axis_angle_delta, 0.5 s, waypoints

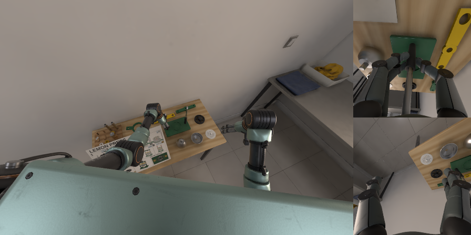R 436 -284 312, 27 -11 -96, 1 99 -11, 126, tips 0 -75 146, 12 74 147, -12 74 147. L 548 140 86, 8 -25 -97, 89 46 -5, 11, tips 0 14 145, 12 -14 147, -12 -13 146. Base. Camera 122 8 892, 53 6 -85, 12 -99 0

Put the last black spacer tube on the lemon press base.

right position: 0.0 0.0 0.0; index: 0.0 0.0 0.0; middle: 0.0 0.0 0.0
left position: -1.0 2.9 1.0; rotation: 1.00 -0.02 0.07 0.3; gripper: 3.2; thumb: 0.0 1.0 0.0; index: 0.0 -1.1 0.0; middle: 0.0 -1.1 0.0
base: 0.0 0.0 0.0
